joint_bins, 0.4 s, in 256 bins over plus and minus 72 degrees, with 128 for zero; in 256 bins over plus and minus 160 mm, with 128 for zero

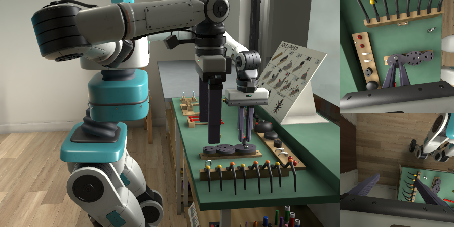R joints 48 106 -35 127 -73 95 -153, 281 -423 225, 0 0 -100, 0 100 0, 128. L joints 90 -10 -106 65 -83 76 -15, 454 -104 60, 0 0 -100, -100 -2 0, 12. Torso joints 327. Base. Camera 161 -1146 497, 4 95 -31, 100 -5 -2

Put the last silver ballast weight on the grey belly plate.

128 128 128 128 128 128 128 255 126 128 127 127 128 127 127 0 128 128 128 128
